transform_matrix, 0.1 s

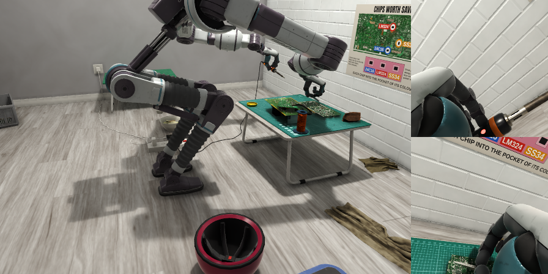R 856 82 328, 8 15 -99, 92 -39 2, 0, tips 24 48 133, 29 66 136, 9 56 79. L 838 553 425, 23 29 -93, -96 -5 -26, 17, tips 22 -38 154, 32 -76 153, 5 -76 152. Base. Camera -276 -1387 843, 28 88 -39, 95 -31 -2
right matrix: 0.379 0.922 0.083 0.856 0.910 -0.387 0.145 0.082 0.166 0.020 -0.986 0.328; gripper: 0.000; thumb: 0.024 0.048 0.133; index: 0.029 0.066 0.136; middle: 0.009 0.056 0.079
left matrix: 0.124 -0.964 0.235 0.838 -0.955 -0.051 0.292 0.553 -0.270 -0.260 -0.927 0.425; gripper: 0.017; thumb: 0.022 -0.038 0.154; index: 0.032 -0.076 0.153; middle: 0.005 -0.076 0.152
base: 0.000 0.000 0.000

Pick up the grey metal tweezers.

right matrix: 0.215 0.975 0.052 0.852 0.961 -0.220 0.166 0.065 0.173 0.014 -0.985 0.329; thumb: 0.025 0.055 0.130; index: 0.029 0.059 0.131; middle: 0.009 0.056 0.080
left matrix: 0.124 -0.964 0.234 0.838 -0.955 -0.051 0.293 0.553 -0.271 -0.260 -0.927 0.425; gripper: 0.002; thumb: 0.023 -0.056 0.149; index: 0.031 -0.068 0.150; middle: 0.006 -0.070 0.149
